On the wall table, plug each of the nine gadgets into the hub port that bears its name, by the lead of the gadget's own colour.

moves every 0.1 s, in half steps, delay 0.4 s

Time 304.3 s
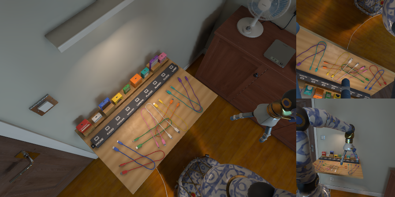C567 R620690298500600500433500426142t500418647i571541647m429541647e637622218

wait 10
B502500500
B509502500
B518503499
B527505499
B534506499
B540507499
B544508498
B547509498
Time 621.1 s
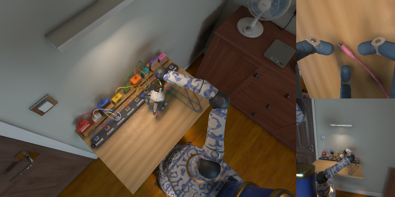C567 R516758333490582443514558581041t500472633i525514633m475514633e593705328

R514512494
R511516494i495497500
R503518497t500503500i495498500m505497500
R500518500t500502500i495498500m505497500
R500516500t500502500i495497500m505497500
R501514501t500503500i495497500m505497500
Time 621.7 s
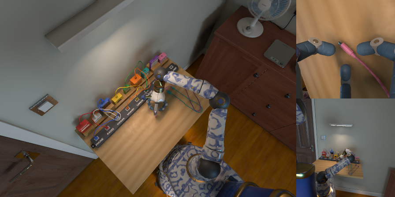C567 R518760333491582444514557581032t500477633i522512633m479512633e595705328

R500512503t500504500i495497500m505497500
R500510503t500504500i495497500m505497500
R500506503t500504500i495497500m505497500
R500506503t500504500i495498500m505497500
R500506503t500505500i495498500m505498500
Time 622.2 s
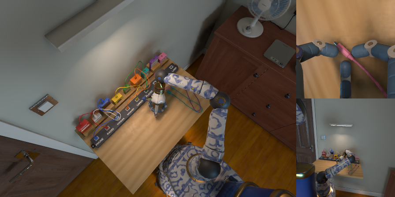C567 R518764333491582443514557581020t500480633i515509633m485508633e595707329

R500506503t500505500i495499500m505498500
R501506501t500505500i499501500m501501500
R501506501t500503498i494499496m507498496
Rm507498495
R500506503i493499495
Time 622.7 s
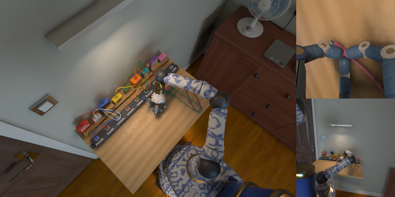C567 R518765334491582444513557581007t500486633i510504633m491504633e595707329

Rm507498495
R500496500i492499494m508499494
R500484500t500502500i491499494m509498493
R500470500500500500500t500504498i491497494m509497493
R500462500i490497494m510497493
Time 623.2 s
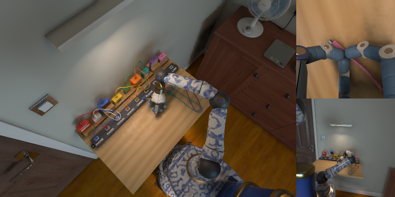C567 R519765334491582444513557581003t500489631i510502633m492502633e595708329

R500456500t500503498i489496493m511496492
R500458500t500504498i489496492
R500472500i488496492m512495491
Rt500505498i487495491m513495491
Rt500505497i487495490m514495489
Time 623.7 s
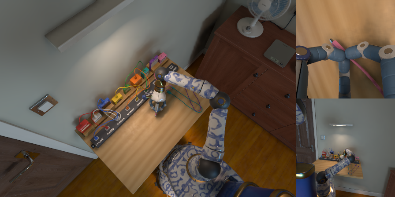C567 R519758334491582444513557581001t500491630i509503633m492502633e594705328

R500500500t500506497i486494490m515494489
Rt500506496i485494489m516493488
Rt500507496i484493488m516493487
Rt500508495i484493487m517493486
Ri483493486m518492485
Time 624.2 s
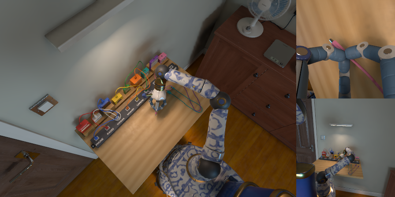C567 R519754334491582444514557581001t500492630i509503633m492502633e594703327

Rt500509494i482492485m519492484
Ri482492484
Rt500510493i481491483m520491482
hold
Rt500511493i480491482m521490481
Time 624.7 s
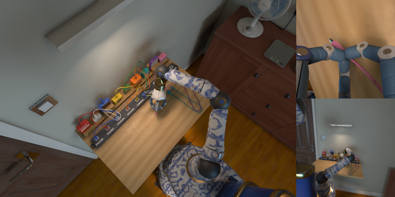C567 R519754334491582444514557581001t500492630i508502633m492502634e594703327

Rt500511492i479490481m522490480
hold
Rt500512491i478489479m523489478
hold
Ri477489478m524488477
Rt500513490i476489477m525488476
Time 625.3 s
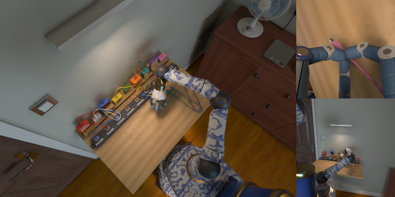C567 R519754334491582444514557581000t500493630i508503634m492502634e594703327

Rt500514489i476488476m525488475
Ri475488475m526488474
Rt500515488i475488474m526487473
Ri474487473m527487472
Rm527487471
Rt500516487i473487471m528487470
Rm528486469
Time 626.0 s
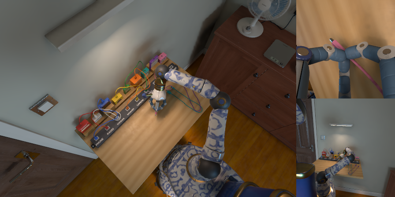C567 R519754334491582444514557581000t500493630i508503634m492502634e594703327

Rt500517486i472486470
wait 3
Rm529486468
hold
hold
R503470503499504504500i472486469
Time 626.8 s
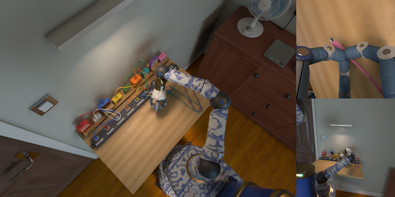C567 R519754334491582444514557581000t500493631i508503634m492502634e594703327

R504438507496510510500
R509406517491520521500e538498492
R512390528485530533500e560532504
R518382539481538540500e568562513
R519384543478542543500e563580516
R521386545477542544500e550582515
R522386549474542547500e545566505
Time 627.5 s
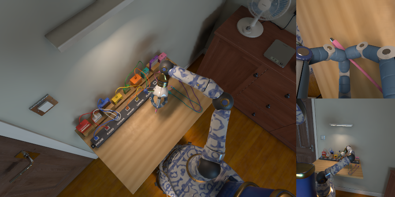C567 R519740337476578442515562577000t500493631i508503634m492502635e601704326

R521388550471542547500e537558502
R519392549468540547500e535552498
R519392549468538547500
R518390548470538546500
R517388549468536545500
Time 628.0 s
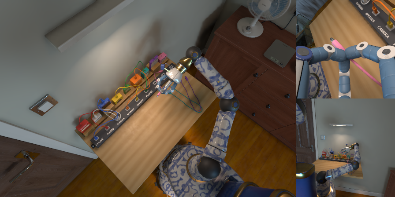C567 R523709348430548448512581558000t500493631i508503634m492502635e614721329

R517386549468532545500e511528500
R517386549470528543500e502522504
R514386546470526540500e494510506
R514382546471522536500e490492502
R512380545474520533500e483474503
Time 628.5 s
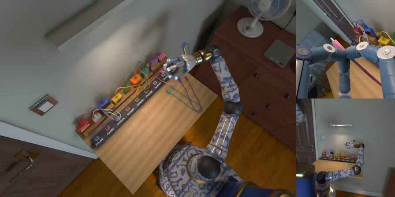C567 R527679362405503469492594533000t500493631i508503634m492502635e620727327

R509378542477516530500e476458502
R509376539478514529500e463456504
R508374535479510524500e451444502
R506374531482508522500
R503382523485506519500
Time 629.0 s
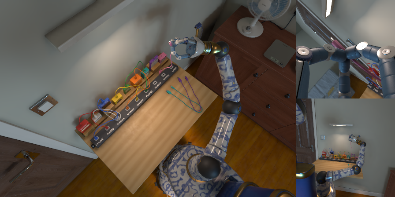C567 R530647374406468492467593514000t500493631i508503634m492502635e616722328

R502398516488506513500
R499420510492504509500
R499442504
R499470504497502503500
R499488501
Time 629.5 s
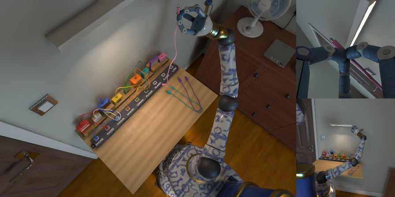C567 R533616382413451503451587503000t500493631i508503634m492502635e602704326

hold
hold
hold
hold
hold
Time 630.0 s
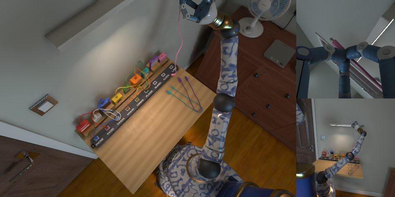C567 R533606383414449506449586501000t500493631i508503634m492502635e595696323

hold
hold
hold
hold
hold
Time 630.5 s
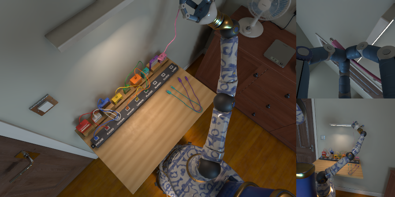C567 R533606383414449507449586501000t500493631i508503634m492502635e596696323

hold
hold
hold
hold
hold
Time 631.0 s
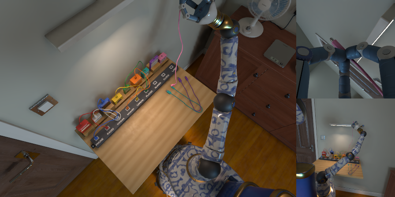C567 R533606383414449507449586501000t500493631i508503634m492502635e596696323

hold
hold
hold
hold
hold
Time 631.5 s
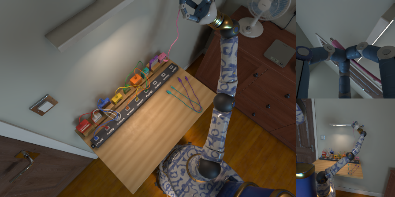C567 R533606383414449507449586501000t500493631i508503634m492502635e596696323

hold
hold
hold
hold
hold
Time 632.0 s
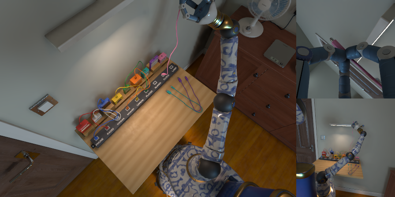C567 R533606383414449507449586501000t500493631i508503634m492502635e596696323

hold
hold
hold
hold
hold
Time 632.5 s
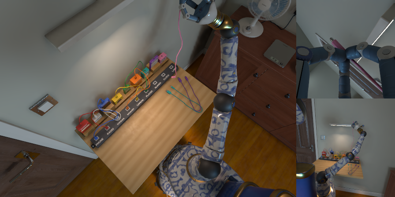C567 R533606383414449507449586501000t500493631i508503634m492502635e596696323

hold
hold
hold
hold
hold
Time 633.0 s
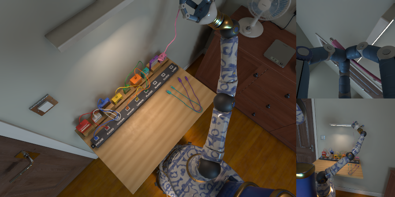C567 R533606383414449507449586501000t500493631i508503634m492502635e596696323

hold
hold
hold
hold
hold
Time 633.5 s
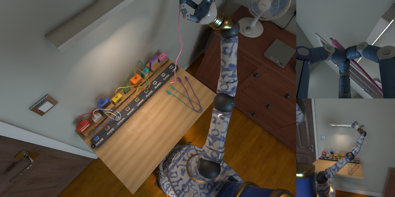C567 R533606383414449507449586501000t500493631i508503634m492502635e596696323

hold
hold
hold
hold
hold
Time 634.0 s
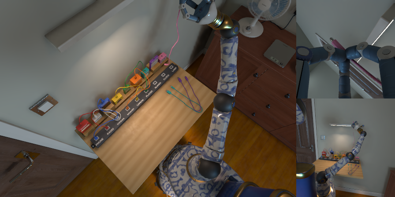C567 R533606383414449507449586501000t500493631i508503634m492502635e596696323

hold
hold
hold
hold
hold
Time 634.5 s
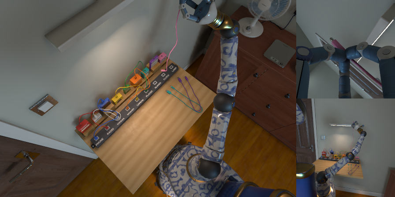C567 R533606383414449507449586501000t500493631i508503634m492502635e596696323

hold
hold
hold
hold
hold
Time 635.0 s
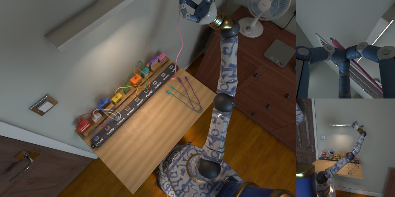C567 R533606383414449507449586501000t500493631i508503634m492502635e596696323

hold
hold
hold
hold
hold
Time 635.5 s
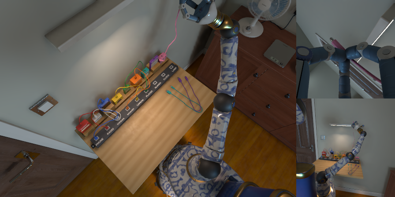C567 R533606383414449507449586501000t500493631i508503634m492502635e596696323

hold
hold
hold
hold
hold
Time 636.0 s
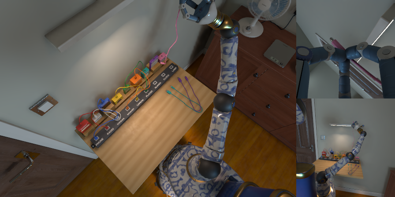C567 R533606383414449507449586501000t500493631i508503634m492502635e596696323

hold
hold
R494504469
R486508437
R480518403
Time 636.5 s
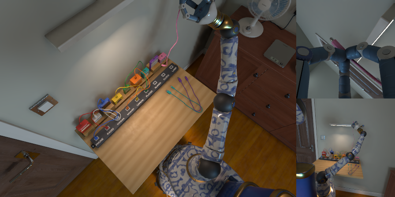C567 R533606383414449507449586501000t500493631i508503634m492502635e596696323

R472528379
R470542375e582550487
R472558382501500496500e573542481
R478586413501498484500e572530472
R486610445499498469500e570522465
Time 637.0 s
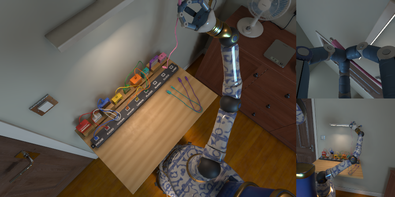C567 R529608369415449507448586501000t500493631i508503634m492502635e614707323

R491624489498498456500e550514471
R492626520499498449500e529504478
R491620544497498445500e510490487
R493614557497500442500
R491610564496500441500
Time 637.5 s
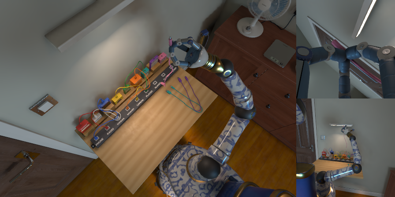C567 R524630346408461508461592501000t500493631i508503634m492502635e632714316

R491612567496500441500
R490614560496500444500
R491616553499500446500
R492608540498502456500
R493596527498502465500
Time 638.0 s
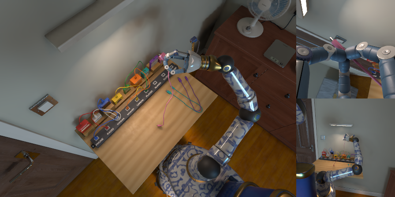C567 R522662359401509507509600497000t500493631i508503634m492502635e630710315

R498576517500502477500e496498502
R499554510500500489500e503502500
R500528506500500494500
hold
hold
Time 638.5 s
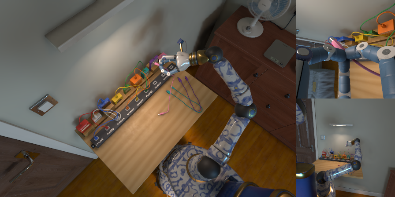C567 R520691370411546506546589495000t500493631i508503634m492502635e624707318

hold
hold
hold
hold
hold
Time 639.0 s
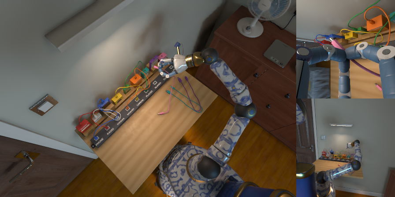C567 R520697371413549506549587495000t500493631i508503634m492502635e625707318

hold
hold
hold
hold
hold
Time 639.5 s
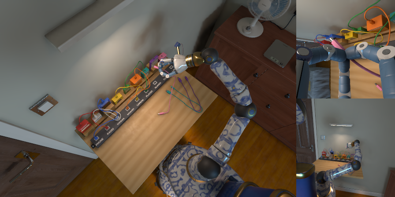C567 R520697371413549506549587495000t500493631i508503634m492502635e625707318

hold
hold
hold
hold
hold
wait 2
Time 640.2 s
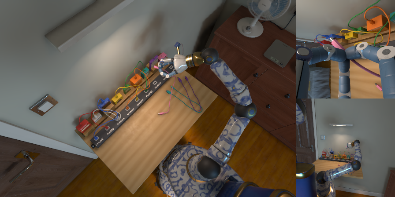C567 R520697371413549506549587495000t500493631i508503634m492502635e625707318

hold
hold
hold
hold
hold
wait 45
